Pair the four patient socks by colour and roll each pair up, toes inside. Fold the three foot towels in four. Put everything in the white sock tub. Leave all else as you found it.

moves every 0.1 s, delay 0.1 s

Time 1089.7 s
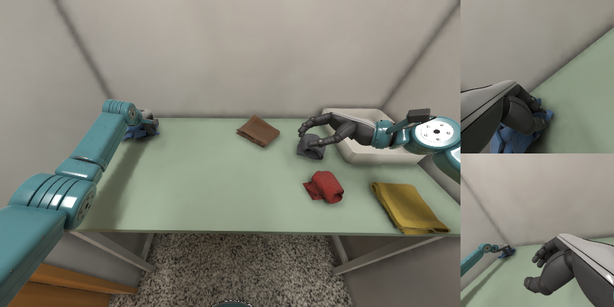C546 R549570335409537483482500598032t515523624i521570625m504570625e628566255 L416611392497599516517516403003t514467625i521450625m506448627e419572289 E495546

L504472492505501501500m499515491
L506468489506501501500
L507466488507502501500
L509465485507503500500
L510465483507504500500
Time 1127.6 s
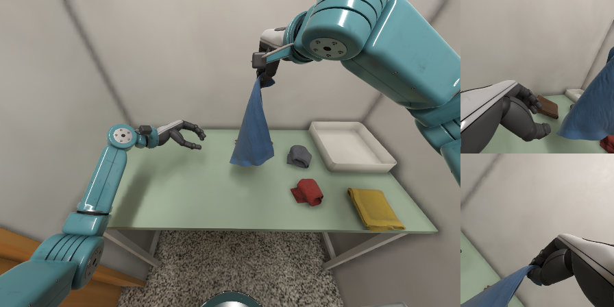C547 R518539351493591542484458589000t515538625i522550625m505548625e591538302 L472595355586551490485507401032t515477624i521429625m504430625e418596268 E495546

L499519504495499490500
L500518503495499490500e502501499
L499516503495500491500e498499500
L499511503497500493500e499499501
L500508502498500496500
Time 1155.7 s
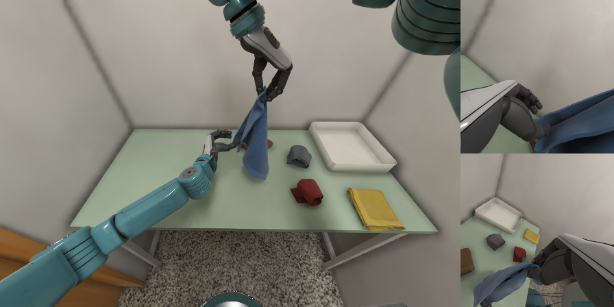C546 R521549341494599508595509470000t516539625i522550626m505547625e548499292 L502597357581518556557500418032t515477624i521429625m504430625e421597267 E495546

R499500500500500496500 L492499494500498500500
R499500500500500496500e491500497 L491500493501498500500
R499500501501500496500e490498496 L491500493501498500500
R499499501501500496500e490498495 L492499493500498500500
R499499500501500496500e490499497 L492500493500497500500
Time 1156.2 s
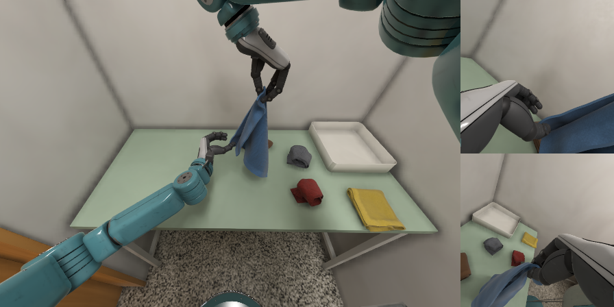C546 R521549341501600508595502470000t516539625i522550626m505547625e543499292 L498596354579517559560500420032t515477624i521429625m504430625e418599263 E495546

R500500500500500496500e491500497 L491501493
R500500500500500496500e490500497 L491500493500498500500
R499500500501500496500e489500497 L491500493500498500500
R499500500501500495500e490501497 L491500493500497500500
R499499500500500495500 L492499493
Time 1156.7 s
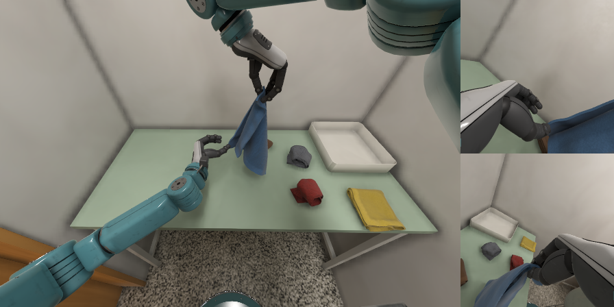C546 R521549342508599509595495470000t516539625i522550626m505547625e538499290 L493596350576517563564500423032t515477624i521429625m504430625e415600260 E495546

R499500500500499496500 L492499494500498500500
R500501501501499497500e493500497 L493500495500498500500
R500500501501500497500e492500496 L494500496500498500500
Re494501498 L496500497
R500500500500500499500
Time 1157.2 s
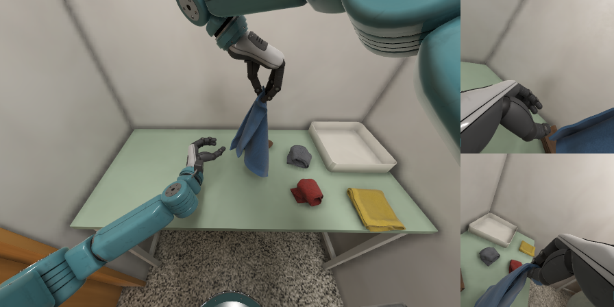C546 R521549342515598510595489471000t516539625i522550626m505547625e534500289 L489596347574517565566500425032t515477624i521429625m504430625e412601257 E495546

R500500500 L500500499
hold
hold
hold
hold
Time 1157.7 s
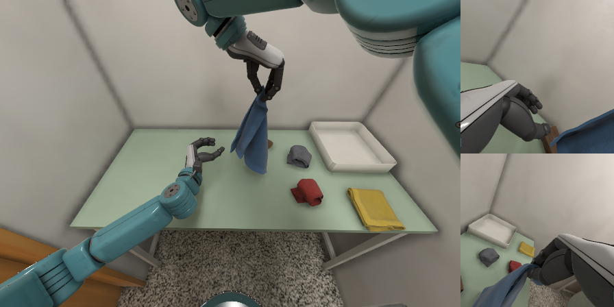C547 R519547345516598510595488471000t516539625i522550626m505547625e532498292 L487595350573517566567500426032t515477624i521429625m504430625e410599259 E495546

hold
hold
hold
hold
hold
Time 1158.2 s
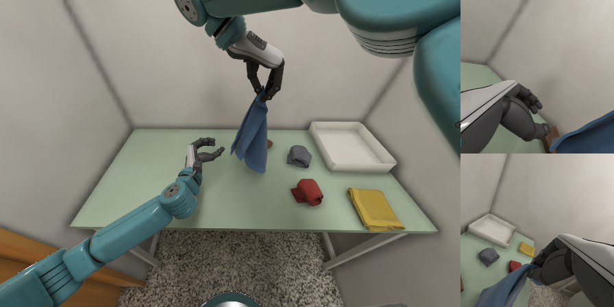C547 R519547345516598510595488471000t516539625i522550626m505547625e532498292 L487595350573517566567500426032t515477624i521429625m504430625e410599259 E495546

hold
hold
hold
hold
hold
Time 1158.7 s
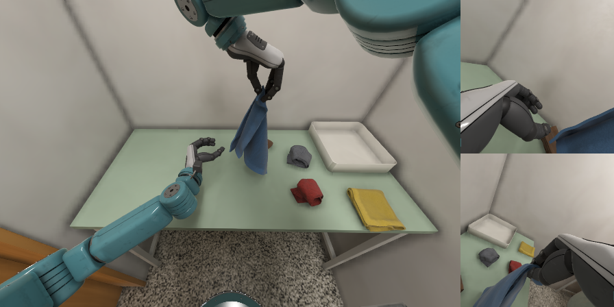C547 R519547345516598510595488471000t516539625i522550626m505547625e532498292 L487595350573517566567500426032t515477624i521429625m504430625e410599259 E495546

hold
hold
hold
hold
hold
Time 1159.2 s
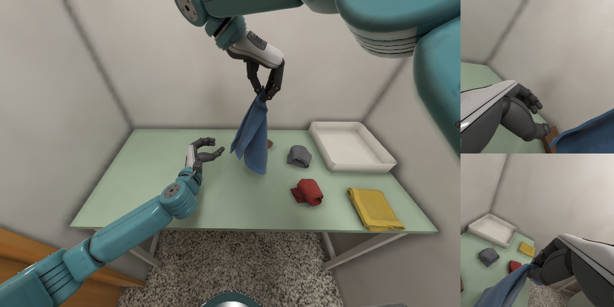C547 R519547345516598510595488471000t516539625i522550626m505547625e532498292 L487595350573517566567500426032t515477624i521429625m504430625e410599259 E495546

hold
hold
hold
hold
hold
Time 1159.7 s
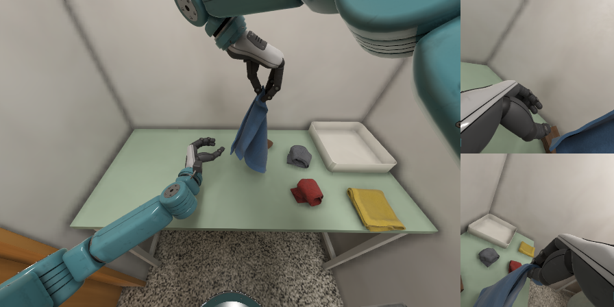C547 R519547345516598510595488471000t516539625i522550626m505547625e532498292 L487595350573517566567500426032t515477624i521429625m504430625e410599259 E495546

hold
hold
hold
hold
hold
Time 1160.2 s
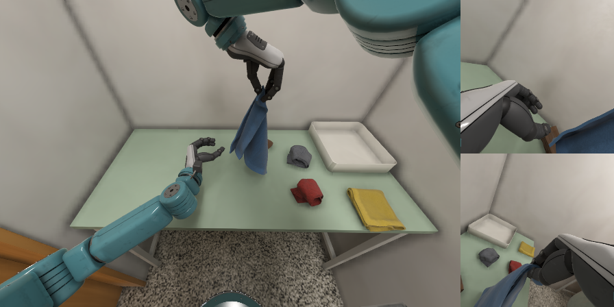C547 R519547345516598510595488471000t516539625i522550626m505547625e532498292 L487595350573517566567500426032t515477624i521429625m504430625e410599259 E495546

hold
hold
hold
hold
hold
hold
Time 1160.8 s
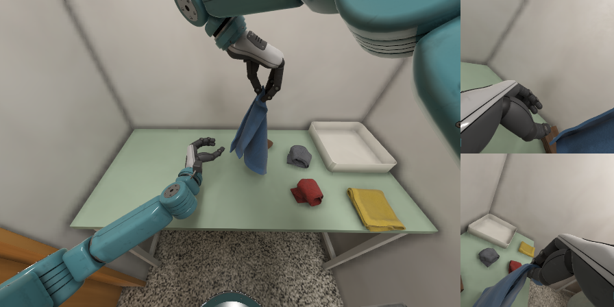C547 R519547345516598510595488471000t516539625i522550626m505547625e532498292 L487595350573517566567500426032t515477624i521429625m504430625e410599259 E495546

hold
hold
hold
hold
hold
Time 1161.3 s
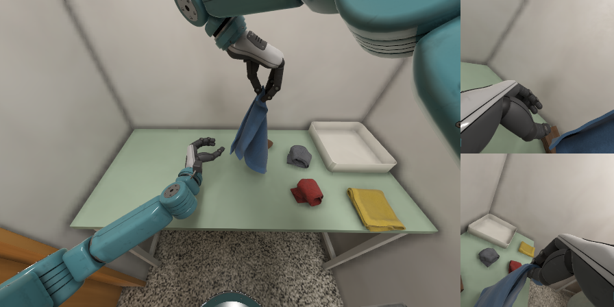C547 R519547345516598510595488471000t516539625i522550626m505547625e532498292 L487595350573517566567500426032t515477624i521429625m504430625e410599259 E495546

hold
hold
hold
hold
hold
hold
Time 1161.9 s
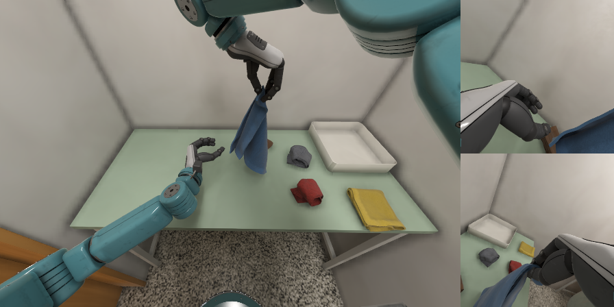C547 R519547345516598510595488471000t516539625i522550626m505547625e532498292 L487595350573517566567500426032t515477624i521429625m504430625e410599259 E495546

hold
hold
hold
hold
hold
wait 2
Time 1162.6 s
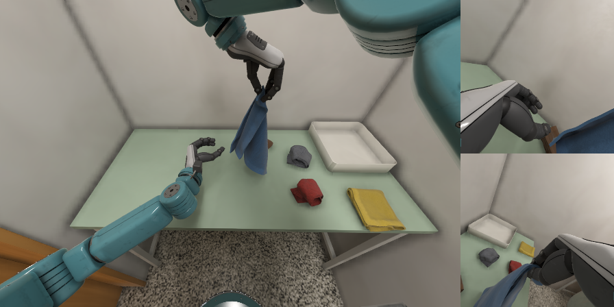C547 R519547345516598510595488471000t516539625i522550626m505547625e532498292 L487595350573517566567500426032t515477624i521429625m504430625e410599259 E495546

hold
hold
hold
hold
hold
L501500498
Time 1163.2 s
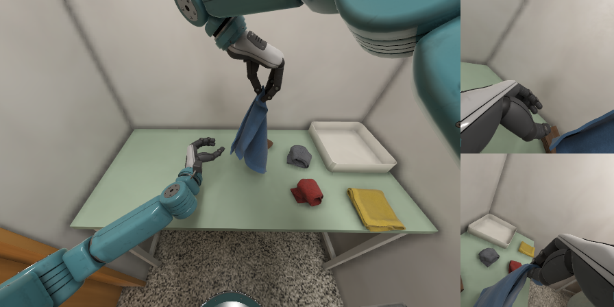C547 R519547345516598510595488471000t516539625i522550626m505547625e532498292 L487595350573517566567500426032t515477624i521429625m504430625e410599259 E495546

L503500495500499500500
L506500492
L507500491500498500500
L509501492500497500500
L511501494500497500500
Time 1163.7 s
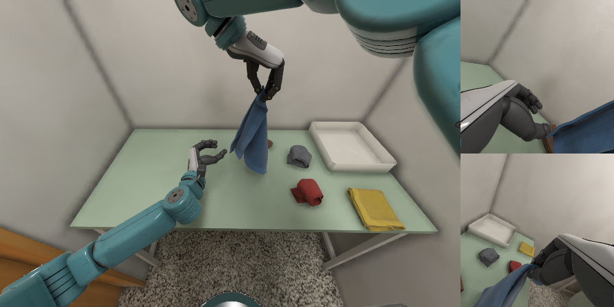C547 R519547345516598510595488471000t516539625i522550626m505547625e532498292 L489595347572517568569500427032t515477624i521429625m504430625e412601258 E495546

L514501497500497500500
L515501500500497500500
L513501503500497500500
L510501505500498500500
L506501508500498500500
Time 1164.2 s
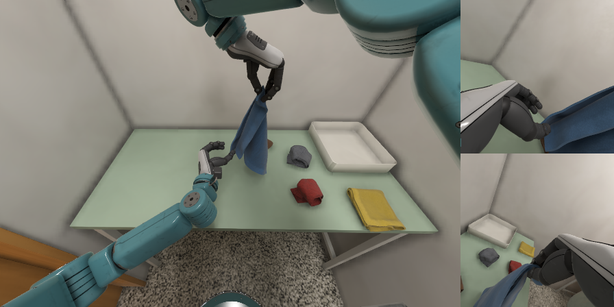C547 R519547345516598510595488471000t516539625i522550626m505547625e532498292 L496595347568517571572500431032t515477624i521429625m504430625e421604259 E495546

L503501510
L502500510
L501500508
hold
L500500502
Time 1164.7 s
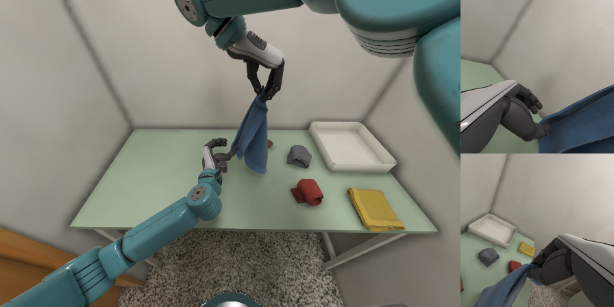C547 R519547345516598510595488471000t516539625i522550626m505547625e532498292 L497595351567517572573500432032t515477624i521429625m504430625e424603261 E495546

hold
L500500500
hold
hold
hold
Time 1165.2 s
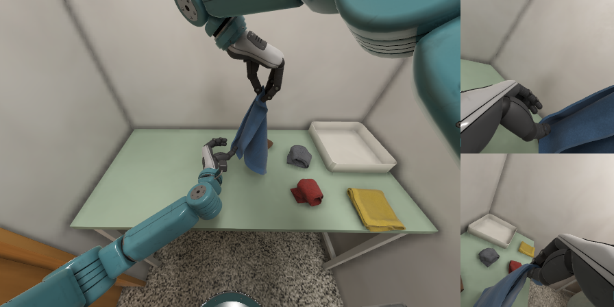C547 R519547345516598510595488471000t516539625i522550626m505547625e532498292 L497595351567517572573500432032t515477624i521429625m504430625e425603262 E495546

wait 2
L500500500500501500500
L500500501500503500500
L500500502500506500500
L500500503500508501500
L499500503500509501500
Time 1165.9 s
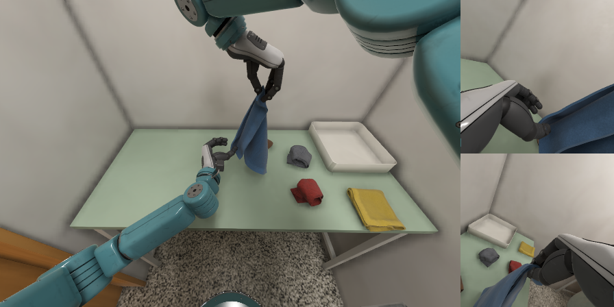C547 R519547345516598510595488471000t516539625i522550626m505547625e532498292 L497596352571517568569500428032t515477624i521429625m504430625e423602262 E495546

L500499503500510500500
L500500502500510500500
L500500503500509500500
L500500502500507500500
L500500501500505500500
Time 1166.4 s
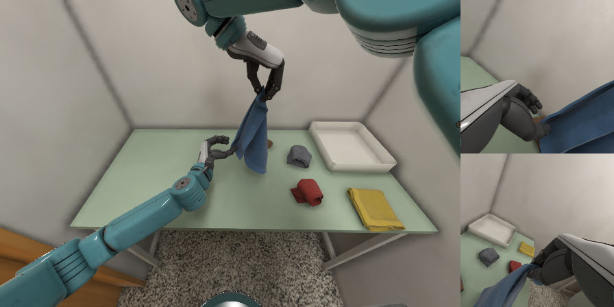C547 R519547345516598510595488471000t516539625i522550626m505547625e532498292 L498595353581518555556500417032t515477624i521429625m504430625e415598264 E495546

hold
hold
L500500500
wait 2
L501500499t500494500i500504500m500504500
L502500498
L502500498t500495500i500504500m500504500
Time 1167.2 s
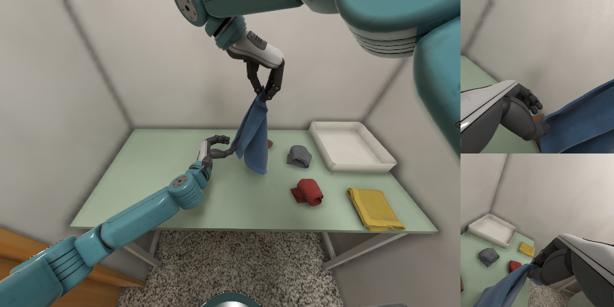C547 R519547345516598510595488471000t516539625i522550626m505547625e532498292 L498595352583518553554501416028t515474624i521431625m505432625e413597265 E495546

L502500498499500500500t500496500i500504500m500504500
L502500497t500496500i500504500m500504500
Lt500496500i500504500m500504500
L501500498t500496500i500504500m500504500
L502500497t500496500i500504500m500504500
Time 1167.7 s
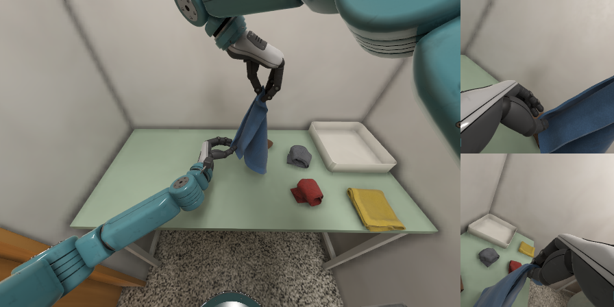C547 R519547345516598510595488471000t516539625i522550626m505547625e532498292 L499595351583518553554500416015t515468624i521437625m505438625e414597265 E495546

L502500497t500496500i500504500m500504500
L502500498t500496500i500504500m500504500
L502500498500500499500t500495500i500504500m500504500
L501500497t500495500i500505500m500505500
Lt500495500i500505500m500505500
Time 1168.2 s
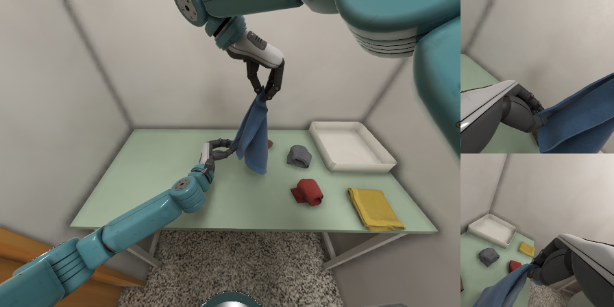C547 R519547345516598510595488471000t516539625i522550626m505547625e532498292 L500595350583517553554499416003t516462625i521443625m505444625e414598264 E495546

L500500500t500493500i500506500m500505500
Lt500494499i500507499m500506499
Lt500497498i500509498m500507499
Lt500489496m500504498
Lt502475491i498514494m500506496
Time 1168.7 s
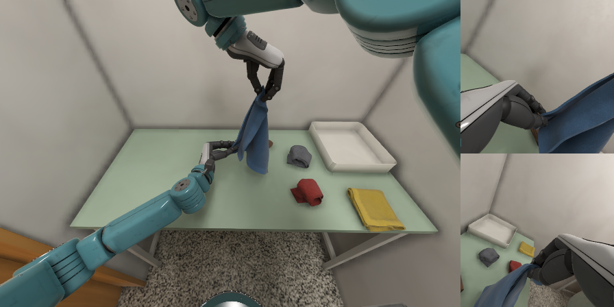C547 R519547345516598510595488471000t516539625i522550626m505547625e532498292 L500595350583517553554499416001t515464626i522448626m504449626e414598264 E495546

Lt503463485i497520490m500509494
Lt504460481i497523488m501511493
Lm501511494
hold
hold
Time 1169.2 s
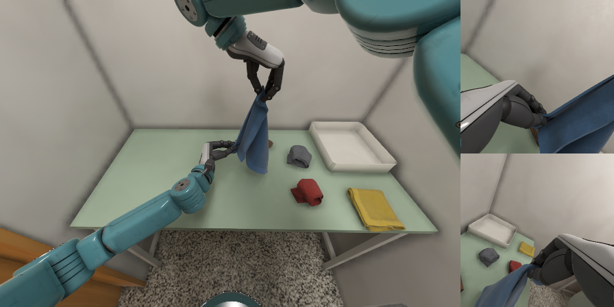C547 R519547345516598510595488471000t516539625i522550626m505547625e532498292 L500595350583517553554499416000t513461626i522450625m504449625e414598264 E495546

hold
Lt507464482i497520490
hold
hold
Lt507463482
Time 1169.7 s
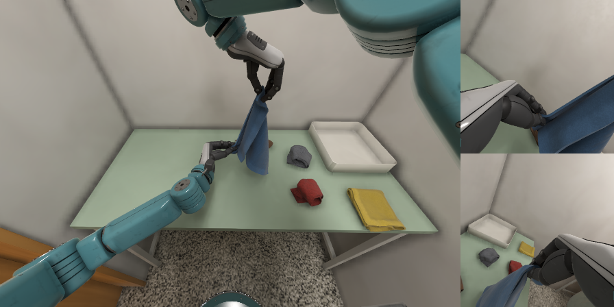C547 R519547345516598510595488471000t516539625i522550626m505547625e532498292 L500595350583517553554499416000t512460625i521451625m502449625e414598264 E495546

hold
hold
hold
hold
hold
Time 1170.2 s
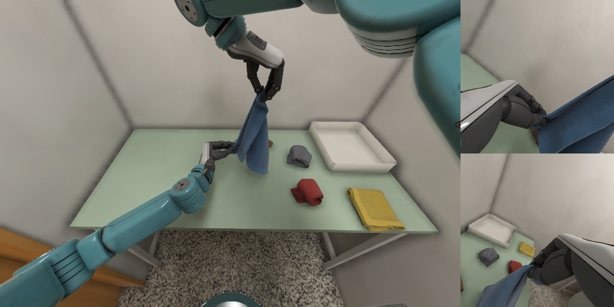C547 R519547345516598510595488471000t516539625i522550626m505547625e532498292 L500595350583517553554499416000t512460625i521451625m502449625e414598264 E495546

hold
hold
R500500500500498500500 L499499500500501500500
R500500500500496500500 L497498500500502500500
R500500501500494500500e508497502 L494496501500503500500
R500500502499492500500 L492495501500504500500
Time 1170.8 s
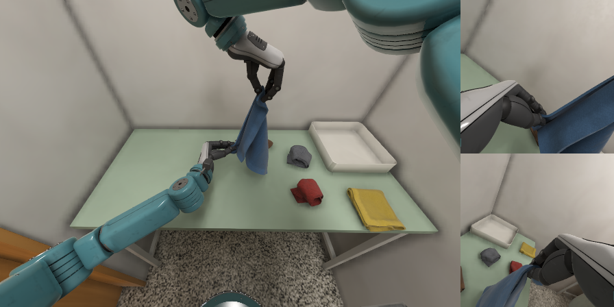C547 R519547345515598511596488475000t516539625i522550626m505547625e532498292 L499595350584517551552499415000t512460625i521451625m502449625e413598264 E495546

R501500502499490500500e513497503 L492495502500506500500
R500500501500488499500e515497503 L491495502500506500500
R501500501500488499500 L490493502501506500500
R501500502500488500500e516497503 L491493501501506500500
R500500501499488500500e517500505 L492493501500506500500e481479508
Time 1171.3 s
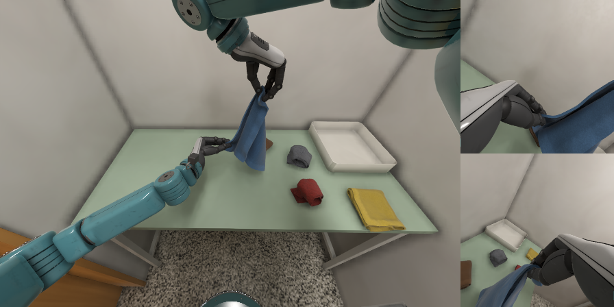C547 R519547346514598512599487494000t516539625i522550626m505547625e539496293 L495592350589517543543500410000t512460625i521451625m502449625e406593266 E495546

R501501501499488500500 L492494501500506500500e479473512
R501501501499488499500e514498502 L491494502500506501500e480473511
R500501501499488500500 L491494501500506501500e483476508
R500501500499488500500 L492493501500506500500e486478506
R501500500500488500500 L492494501500506500500e487480505
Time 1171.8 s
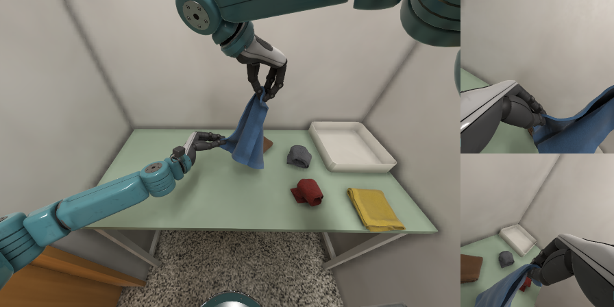C546 R521549344511598513598487516000t516539624i522550626m505547625e548497291 L492590347593518532533500406000t512460625i521451625m502449625e398582268 E495546

R501500500499488499500 L493494501500506500500e489482504
R501501500499488499500 L493494501500506500500e490484503
R501501500499488500500 L494493501500506501500e491483503
R502501500499488500500 L493494501500506501500e492483503
R502501500499488500500e515499500 L494493500500507502500
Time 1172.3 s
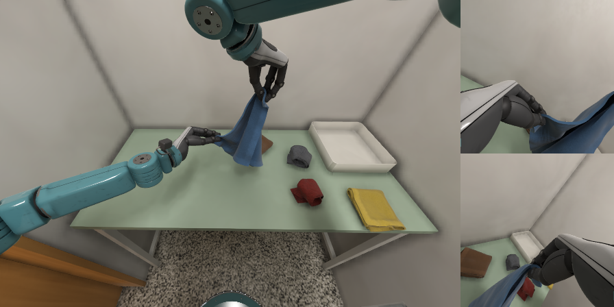C547 R520548347509599514592486538000t515539624i522550626m505547625e552492293 L487585350596518523523500403000t512460625i521451625m502449625e391571272 E495546

R502502499499488500500 L494493500499507503500
R502502499498487500500 L494493500499508504500
R503502499498487499500 L493493500500508505500
R503503498498487499500 L493492499500507506500
R503504498499487500500 L494492499500507506500
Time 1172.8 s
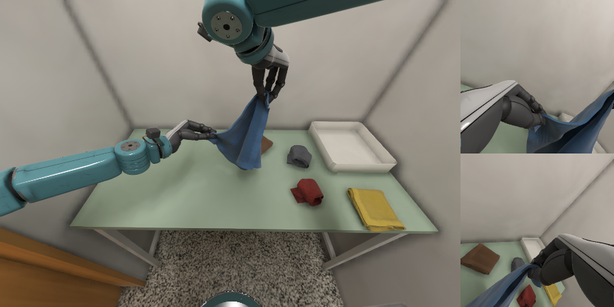C547 R521549346507599513581487558000t515539624i522550626m505547625e560491293 L484582350596524510510501400000t512460625i521451625m502449625e387560274 E495546

R504504498499488500500 L495492499500507507500
R504504497498488499500 L495493499499507508500
R503504497498488499500 L495493499500507508500
R503504497498488499500 L496493498500507508500
R504504498498488499500 L497493497500506509500
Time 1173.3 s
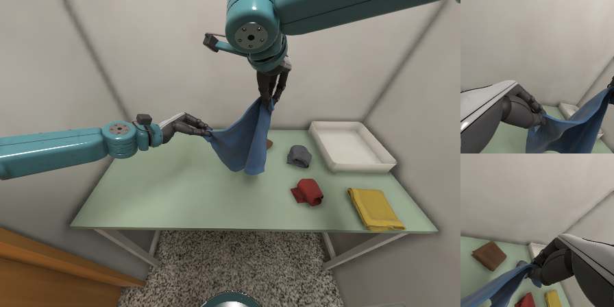C547 R522551345505599512565488575000t515539624i522550625m505547625e569491292 L481578349593537498497501400000t512459625i521451625m502449625e385545277 E495546

R504504498498488499500 L498492498500504509500
R504505497498489499500 L499493497500504509500e504474502
R503505497498490499500 L499494497500503509500
R503504497498490499500 L499495497500502509500
R503504497498491499500 L500494497501501508500
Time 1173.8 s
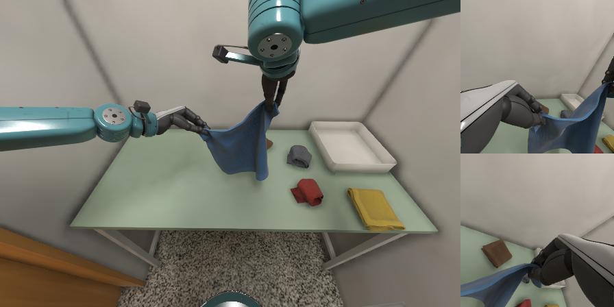C547 R524554343505599510549489587000t515539624i522550625m505547625e576493291 L479575347586551491490500400000t512459625i521451625m502449625e387530278 E495546

R503504497498491499500e510500497 L502494496501501509500
R503505497498491499500 L501494496501500509500
R503504496498491499500 L501494496501500509500
R503505496498491498500 L501495495500500510500
R503505496498491498500 L501495495501501510500
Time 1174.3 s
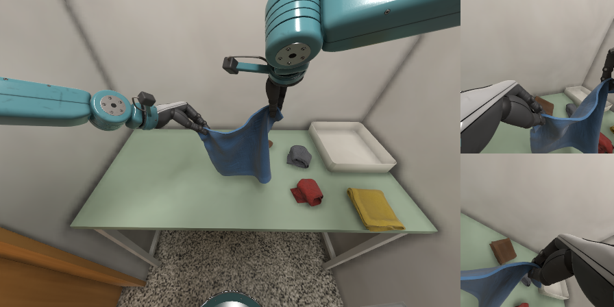C546 R528558338506600507534492594000t515539624i522550625m505547625e583495287 L481575342576564491489500401000t512459625i521451625m502449625e395516276 E495546

R503506496498492498500 L501495494501501510500
R503505496498492498500 L502495494501500511500
R503505495498492498500 L502495494501500511500
R503504495499493498500 L502496494501501510500
R502504496499494499500 L501497495500501509500e515482495
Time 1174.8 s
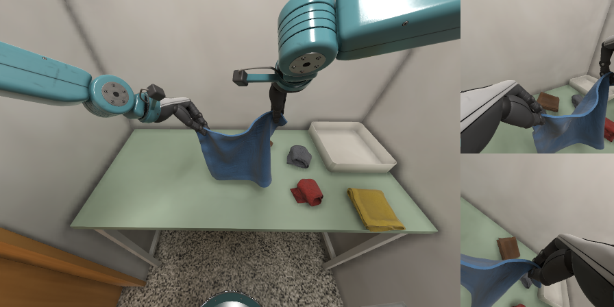C546 R530560336509599505520494598000t515539624i522549625m505547625e588497286 L481573339563577492488500401000t512459625i521451625m502449625e406499274 E495546

R501504497499495499500 L501497495500500508500e511488496
R502504497499495498500 L501497494501499510500e510487494
R502505495498494497500 L502494494502499512500e511486493
R503505494498493497500 L503494493503499514500e510488494
R503506494498493498500 L503495492502500514500e506492495
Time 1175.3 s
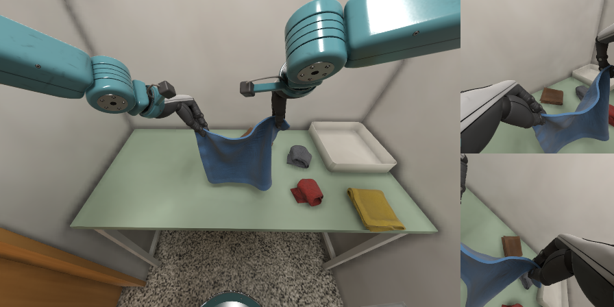C546 R531563334512599503509495599000t515539624i522549625m505547625e590498285 L482571336549587493488499401000t512459625i521451625m502449626e412492271 E495546

R502506494498493498500 L503496491501500513500e505494497
R502506494498493497500 L503497491501500513500e506495498
R503506493499493497500 L504497491502500513500e508495499
R503507493499494497500 L504497491502500514500e510495500
R503506494498495497500 L503497491502499514500e510496500
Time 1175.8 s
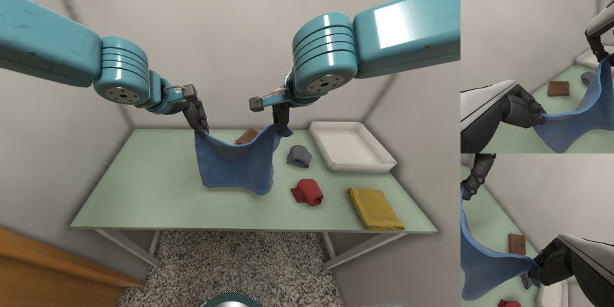C546 R532566330517599503497498600000t514539624i522549625m505547625e593499284 L482569332527596496488500401000t512459625i521451625m502449626e416488270 E495546

R502506494498495497500 L503498491501499513500e509498502
R502505496499496498500 L503499493501500510500e507500503
R501503497499497499500 L502499495501500507500e505500502
R501502498
hold
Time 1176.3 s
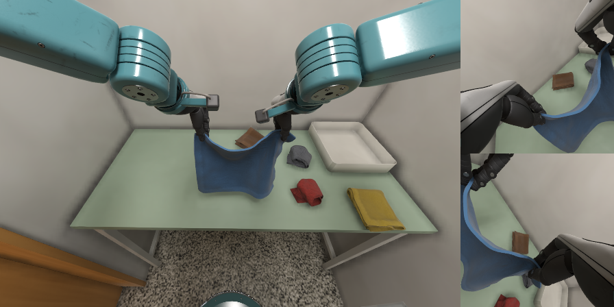C546 R533568328520598502490501599000t514539624i522549625m505547625e595500284 L483569328509600499489500401000t512458625i521451625m502449626e420487270 E495546

hold
hold
hold
hold
hold
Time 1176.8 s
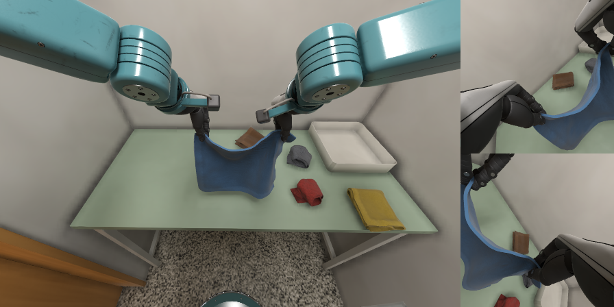C546 R533568328520598501490501599000t514539624i522549625m505547625e595500284 L483569328509600499489500401000t512458625i521451625m502449626e420487270 E495546

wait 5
R500502495499500498500 L500501495499500501500e497502501
R500505489498500495500 L499503489497500501500e493504502
R500508483497499493500 L498506483495500501500e490506502
R500510480496499492500 L497508480494500500500
R500513481495499492500e484494504 L497510481494500501500
R500514483494499492500 L498511483494500501500
